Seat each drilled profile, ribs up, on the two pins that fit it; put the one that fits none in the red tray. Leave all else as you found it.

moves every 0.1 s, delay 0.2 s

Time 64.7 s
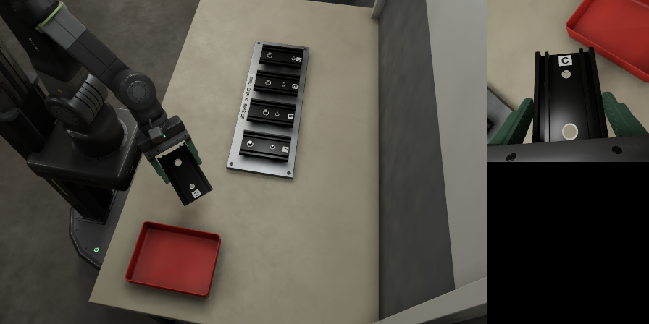C560 R461704357539584461417513446079e388585407

R496502479498491501500
R497502483498493501500
R497503484498493500500
R497503484497493500500
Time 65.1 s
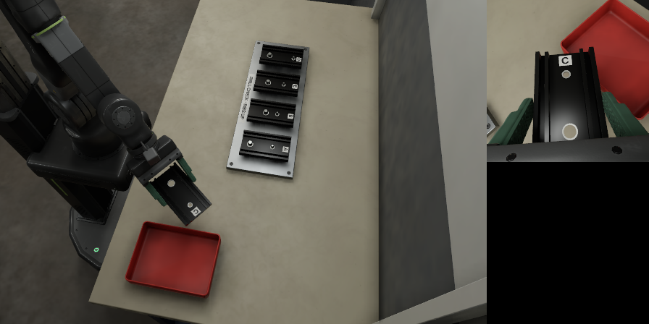C560 R459706346544583464427509432079e393585404

R497503483497493500500
R496507474496488500500
R495511462496481499500
R493515457496477498500
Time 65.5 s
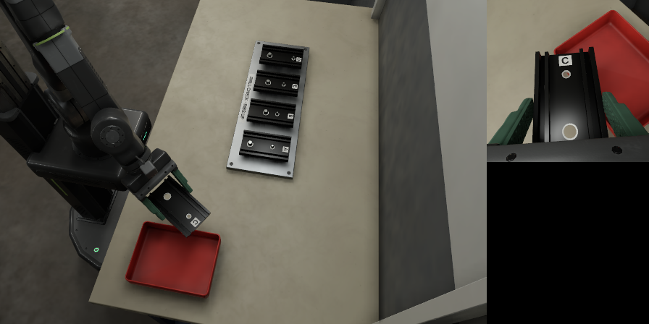C560 R458707338548581467436507423079e397585399

R493516459495476496500
R494514467495480495500
R495512475496484496500
R497508483497488497500
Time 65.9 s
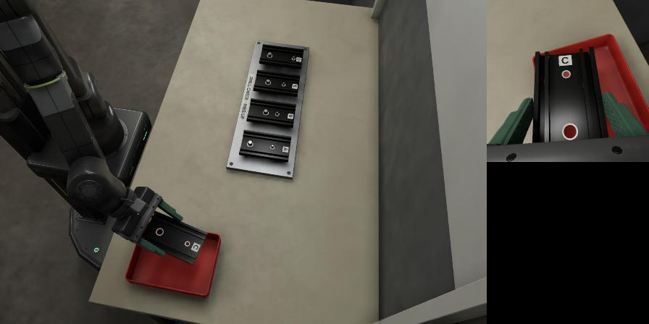C560 R456714320561577481466503406079e403590376

R498505490498493498500
R499501496499497498500
hold
R500499501500500500500
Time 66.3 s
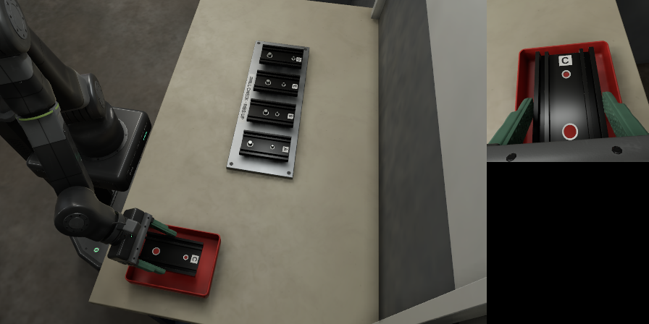C560 R454718313566574488482500402079e402595362

hold
R500500501
R501504502
R502511503
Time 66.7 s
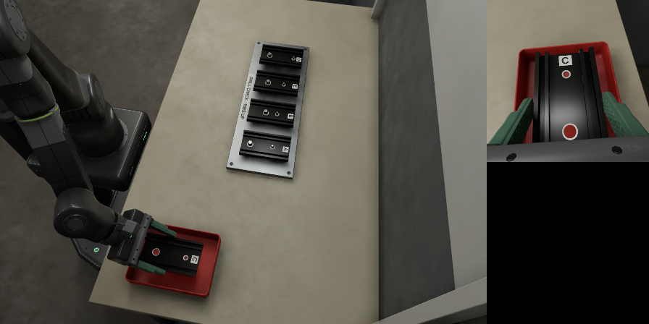C560 R454718313566574488482500402079e402596361

R502518503500500501500
R501523502
R500521502
R500517501
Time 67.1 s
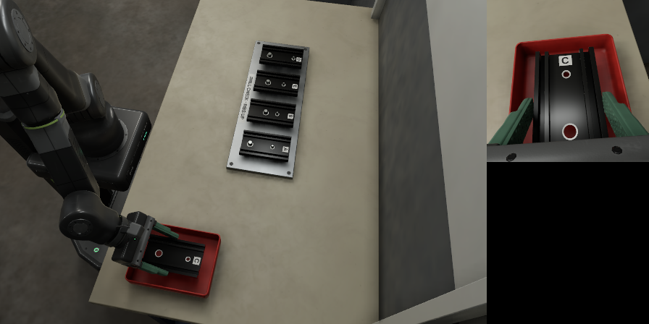C560 R455724313566574488482500402079e404598358

R500512501
R500509501
hold
hold
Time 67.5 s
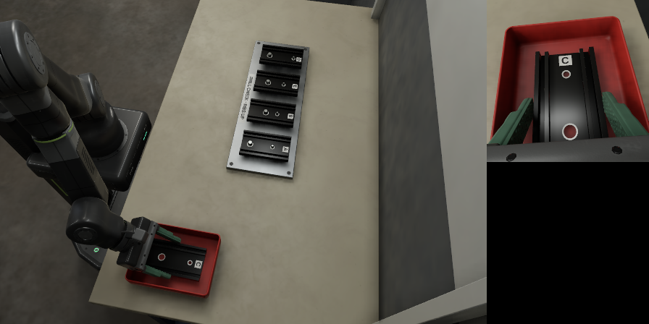C560 R455731313566574488482500402079e409603351

hold
R500502501500500501515
hold
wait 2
R500500501
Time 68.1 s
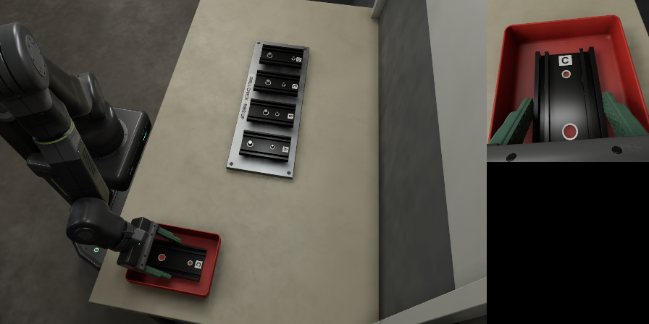C560 R455732313566574488482500402083e409603350

hold
hold
hold
hold
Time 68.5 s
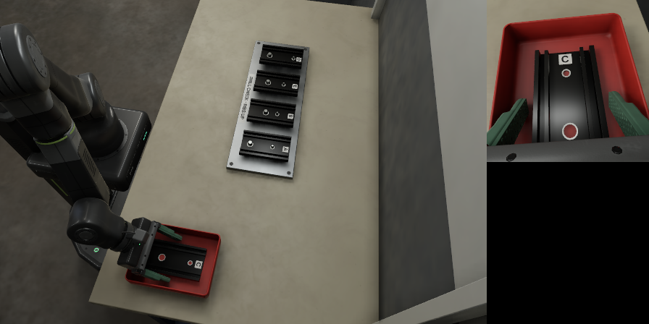C560 R455732313566574488482500402094e409603350

hold
R501500502
hold
R500500502
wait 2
R500491501
R500480501
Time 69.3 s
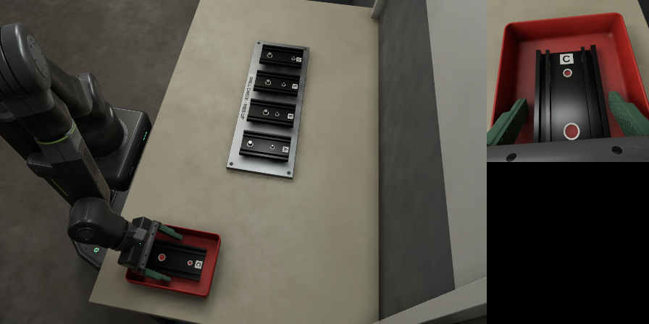C560 R455732314566574488482500402094e410603350

R499466501
R498456503
R494454511
R489458518500499500516
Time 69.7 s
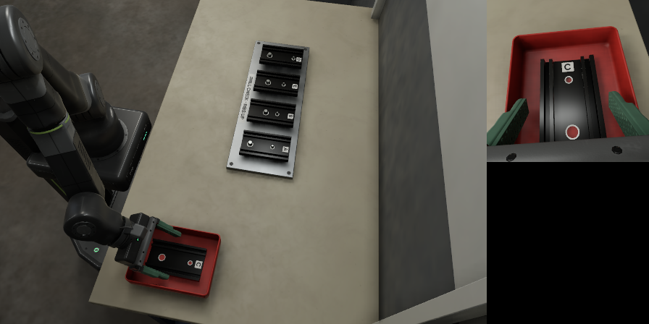C560 R455724314566575488482500402094e405598357

R485469523
R485481524
R489490519
R493495513
